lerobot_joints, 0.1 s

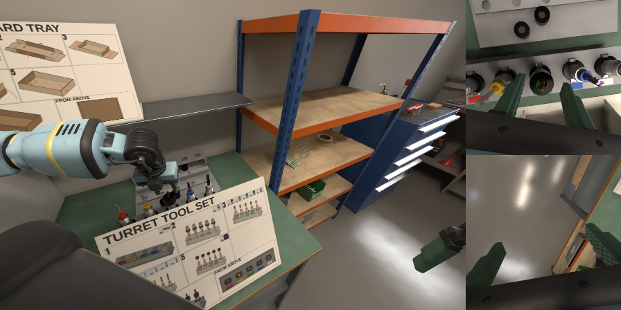R joints 91 62 -56 131 -76 112 -101, 319 -279 303, 0 1 -100, 17 99 1, 110. L joints 123 73 -117 126 -103 78 80, 395 366 188, 21 11 -97, 45 -89 0, 49. Torso joints 502. Base. Camera 115 30 604, 76 28 -58, 34 -94 0
{"right_j1.pos": 90.8, "right_j2.pos": 62.5, "right_j3.pos": -55.6, "right_j4.pos": 130.8, "right_j5.pos": -76.3, "right_j6.pos": 111.5, "right_j7.pos": -100.6, "right_grip.pos": 100, "left_j1.pos": 122.8, "left_j2.pos": 72.8, "left_j3.pos": -117.3, "left_j4.pos": 125.8, "left_j5.pos": -102.6, "left_j6.pos": 78.3, "left_j7.pos": 80.5, "left_grip.pos": 44, "t1.pos": 502.5, "forward.pos": 0.0, "left.pos": 0.0, "turn_left.pos": 0.0}

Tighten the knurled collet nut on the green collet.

{"right_j1.pos": 90.5, "right_j2.pos": 62.4, "right_j3.pos": -55.9, "right_j4.pos": 130.7, "right_j5.pos": -76.6, "right_j6.pos": 111.4, "right_j7.pos": -100.8, "right_grip.pos": 100, "left_j1.pos": 124.1, "left_j2.pos": 69.8, "left_j3.pos": -117.7, "left_j4.pos": 122.7, "left_j5.pos": -97.8, "left_j6.pos": 81.9, "left_j7.pos": 97.6, "left_grip.pos": 44, "t1.pos": 503.7, "forward.pos": 0.0, "left.pos": -0.2, "turn_left.pos": 0.0}
